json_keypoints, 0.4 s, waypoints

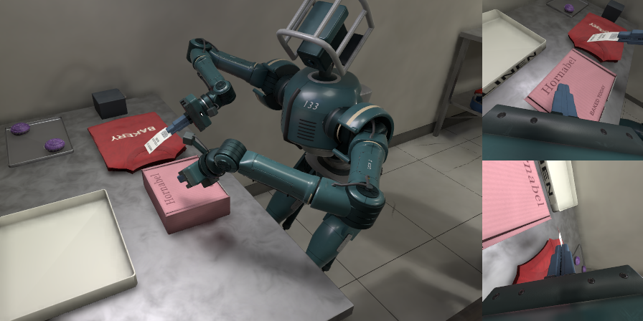R 483 -167 1003, 90 -4 -44, 44 -4 90, 0. L 540 69 990, 31 -71 -63, -92 -39 -1, 0. Base. Camera 818 864 1596, -41 -72 -55, -87 49 1
{"right": {"points": [375.1, -163.0, 1055.0, 478.6, -167.0, 993.4, 487.4, -167.8, 1011.7]}, "left": {"points": [502.9, 154.3, 1066.5, 531.2, 65.5, 990.3, 549.6, 73.3, 990.6]}, "base": [0.0, 0.0, 0.000]}

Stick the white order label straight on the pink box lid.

{"right": {"points": [361.8, -8.3, 1040.2, 464.6, -13.5, 977.6, 473.6, -13.9, 995.7]}, "left": {"points": [503.0, 154.6, 1066.3, 531.0, 65.7, 990.0, 549.7, 73.7, 990.3]}, "base": [-0.1, 0.1, 0.000]}
